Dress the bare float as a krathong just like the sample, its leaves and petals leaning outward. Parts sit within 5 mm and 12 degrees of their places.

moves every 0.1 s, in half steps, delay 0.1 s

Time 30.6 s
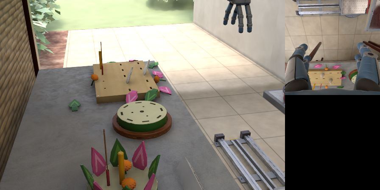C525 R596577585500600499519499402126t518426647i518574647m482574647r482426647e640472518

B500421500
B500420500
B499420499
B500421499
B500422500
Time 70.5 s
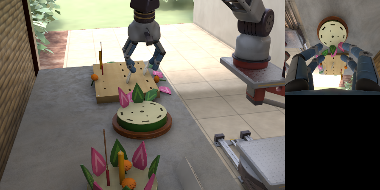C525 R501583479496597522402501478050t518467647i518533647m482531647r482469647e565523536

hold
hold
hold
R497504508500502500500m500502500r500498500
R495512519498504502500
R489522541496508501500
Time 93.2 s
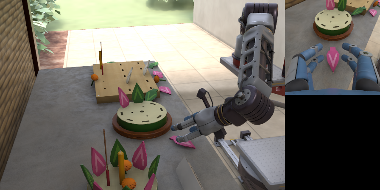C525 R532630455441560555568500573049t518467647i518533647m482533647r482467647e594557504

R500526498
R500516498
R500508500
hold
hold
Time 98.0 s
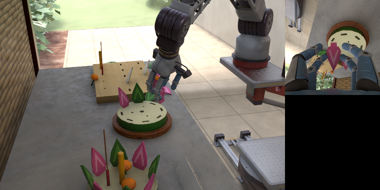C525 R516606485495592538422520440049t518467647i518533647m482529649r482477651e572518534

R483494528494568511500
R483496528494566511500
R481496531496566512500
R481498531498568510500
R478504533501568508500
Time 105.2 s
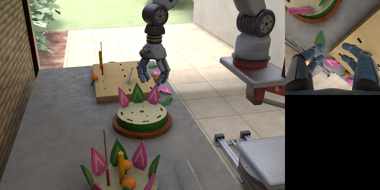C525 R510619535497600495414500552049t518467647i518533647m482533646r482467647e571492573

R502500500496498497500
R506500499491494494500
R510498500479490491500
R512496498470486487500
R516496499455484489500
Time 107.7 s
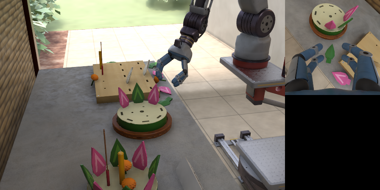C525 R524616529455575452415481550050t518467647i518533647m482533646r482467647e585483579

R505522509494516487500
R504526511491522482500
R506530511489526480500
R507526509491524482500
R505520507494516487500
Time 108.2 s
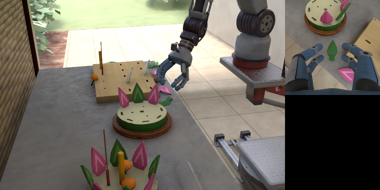C525 R525622531457578454424496565050t518467647i518533647m482533646r482467647e581485577

R503514505497510491500
R502508502
hold
hold
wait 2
R498506500t500503500i500496500m500497500r500504500
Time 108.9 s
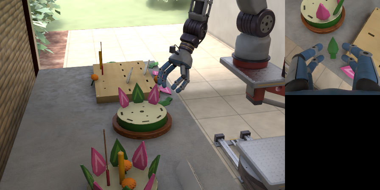C525 R526624532458579455427500568050t518467647i518533647m482533646r482467647e580486577

R498516500498502500500t500505500i500495500m500494500r500505500
R498530500t500505500i500495500m500496500r500506500
R500540500t500505500i500495500m500496500r500506500
R500540500t500505500i500495500m500496500r500505500
R500534500m500496500
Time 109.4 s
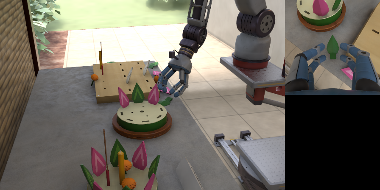C525 R526632532458579455427500569034t518476647i518525647m482526646r482475647e573491573

R500524500i500497499m500498500r500503499
R500516500t500506498i500490497m500491498r500510497
R500508500t500499500i500499500m500498500r500500499
Rt500498501i500502501r500498501
Rt500497501
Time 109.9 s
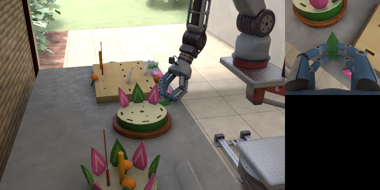C525 R526635532458579455427500569030t518477647i518522646m482522646r482479646e570493571

Rm500502501r500497501
Rr500497501
Rm500488499r500500501
Rm500484496r500511500
Rm500486495r500515496
hold
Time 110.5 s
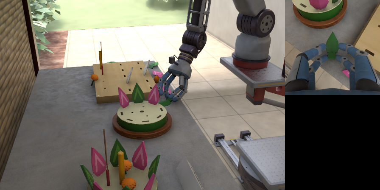C525 R526635532458579455427501569031t518476647i518523646m482514645r482481647e570493571

Rm500493497
Rr499511497
Rm500491497r499510497
Rr499510497
Rr499510497
Rm501491497r499510497
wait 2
R500490500
R502474502
R509450508
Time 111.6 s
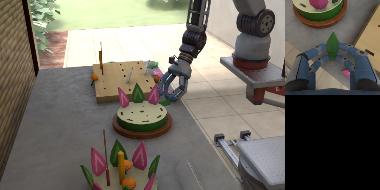C525 R526633532458579455427500569031t518476647i518523646m482515645r482482646e572492572

R514430512
R520404513
R518388511500498500500
R512400504498490500500
R501424496496480499500
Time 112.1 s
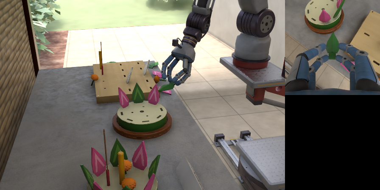C525 R530613534458578454427500568031t518476647i518523646m482515645r482482646e594478586

R493442491494474499500
R492444487494470501500
R485450477494464501500
R478456470494456499500
R469460465496450497500
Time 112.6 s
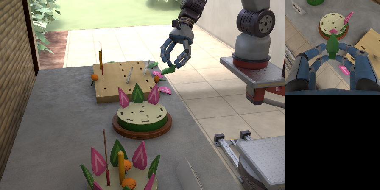C525 R527597529473575440410503544031t518476647i518523647m482515645r482482646e598476591

R461466455500442498500
R454472444504434501500
R449484441508430501500
R449490441514430502500
R449498441519432505500
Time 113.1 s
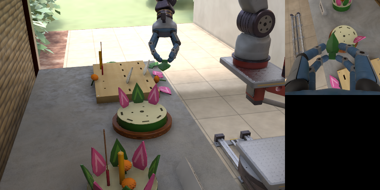C525 R516591516509578438401503490031t518476647i518523647m482515645r482482646e580484585

R451500441523434510500
R453504442528438515500
R455506442531440519500
R457506440532444525500
R457510442534448530500
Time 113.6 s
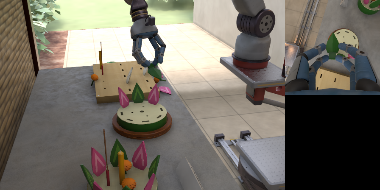C525 R506592504525591466417502444031t518476647i518523647m482515645r482482646e564499567

R461510443535452536500
R461514443534454540500
R464512446531456546500
R464516448531460549500
R464516448528462555500
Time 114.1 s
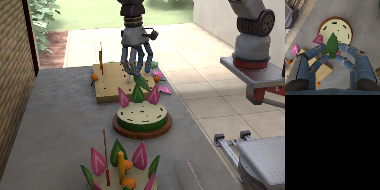C525 R495595491500600500446501416031t518476647i518523647m482515645r482482646e564510550

R464520448525464559500
R466520450521466560500
R465522452516466561500
R463524452512466563500
R463526452508466562500
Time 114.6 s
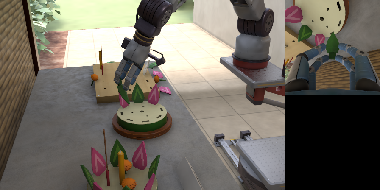C525 R482600478446583512477499403031t518476647i518523647m482515645r482482646e572513539

R463528452505468559500
R463530454503468559500
R461532453501466557500
R459534451499466555500
R450540443496470548500
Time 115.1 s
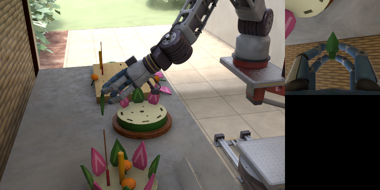C525 R472605467414551497503499400031t518476647i518523647m482515645r482482646e572521532

R440548434496474540500
R430552430498482526500
R428550432498490512500
R437546441
R448540455
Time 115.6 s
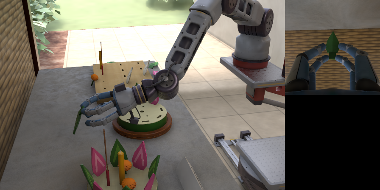C525 R456616450406529482519500402031t518476647i518523647m482515645r482482646e562548524

R466532472
R482528489
R494518499
hold
hold
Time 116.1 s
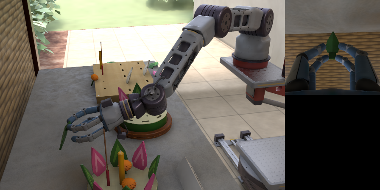C525 R450622445406529482519500402031t518476647i518523647m482515645r482482646e560559522

hold
hold
R500506500
R500512500
R504518501
R508518501500500498500
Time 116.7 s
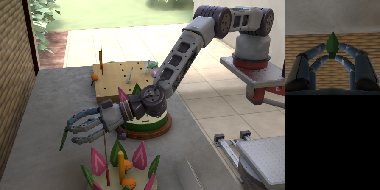C525 R450624445406529482519500402031t518476647i518523647m482515645r482482646e560560522

R516518503501500492500
R524516504502500486500
R528514504505500481500
R525514506506500477500
R521514505506500475500
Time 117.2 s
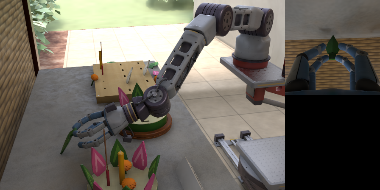C525 R456628446410541482519500402031t518476647i518523647m482515645r482482646e561555522

R519516505506500473500
R518514503506500473500
R514512502504500474500
R510510502503500480500
R506508503502500488500
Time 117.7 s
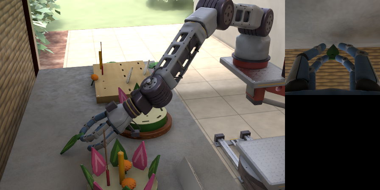C525 R460632447421559484519499402031t518476647i518523647m482515645r482482646e561552523

R504502501501500494500
hold
hold
hold
Rm500508500r500498500
Rm500510499r500496500
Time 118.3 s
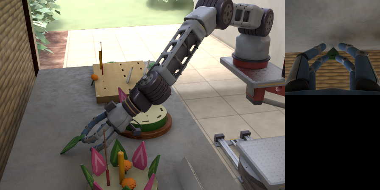C525 R460633447422561485519499402031t518476647i518523647m482515645r482482647e561552523

Rm500509498r500495500
Rm500505500r500497500
Rm500500502r500500501
Rm500497502r500501500
Rm500496502
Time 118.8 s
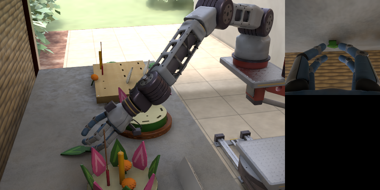C525 R460633447422561485519499402031t518476647i518523647m482525645r482478647e561552523

hold
hold
hold
R500490502t500497500i500503500m500505500r500495500
R500480502t500494500i500507500m500509500r500491500
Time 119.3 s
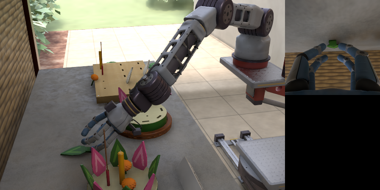C525 R460632447422561485519499402032t518476647i518524647m482522647r482478647e561551524

R498474500488508496500t500491500i500510500m500511500r500489500
R496478499475518490500t500491500i500510500m500510500r500490500
R494484499462528486500i500506500
R492488499452534484500
R490494498446538481500
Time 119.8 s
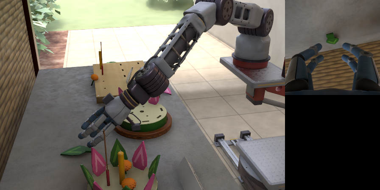C525 R459627447424563483501475403054t518465647i518535647m482535647r482465647e561549525

R490494498446538481500
R490496498449538480500
R490496496449538480500
R490496498447540477500
R490498498449540478500
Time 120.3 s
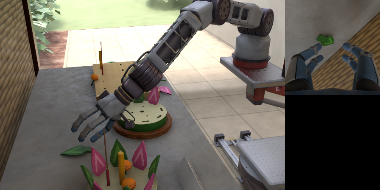C525 R457626446429567478464439430055t518465647i518535647m482535647r482465647e559549527

R490496498449540478500
R490498498451540478500
R492496499451542476500
R492498499451542476500
R490498498452542474500
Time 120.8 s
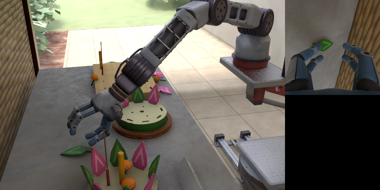C525 R455625446434570473431429485055t518465647i518535647m482535647r482465647e556550528

R490498500452542474500
R490500498453544474500
R492498497453544474500
R490498496454542472500
R490496500454542472500
